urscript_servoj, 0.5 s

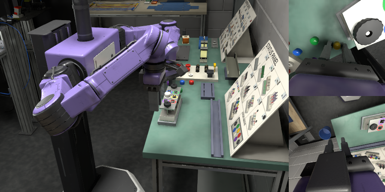R joints 105 63 104 113 -14 -146 -71, 422 -259 182, 0 0 -100, -6 100 0, 28. L joints 89 48 94 129 -50 -114 -98, 366 116 20, 0 0 -100, -60 -80 0, 36. Torso joints 656. Camera 662 -1039 672, -29 82 -49, 95 31 -4
servoj([1.8340, 1.1055, 1.8080, 1.9755, -0.2380, -2.5439, -1.2397]) # right
rq_move(179) # right
servoj([1.5524, 0.8311, 1.6448, 2.2507, -0.8792, -1.9972, -1.7087]) # left
rq_move(158) # left
set_torso([0.656])

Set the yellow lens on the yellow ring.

servoj([1.5387, 0.8319, 1.6392, 2.2518, -0.9028, -1.9865, -1.7146]) # left
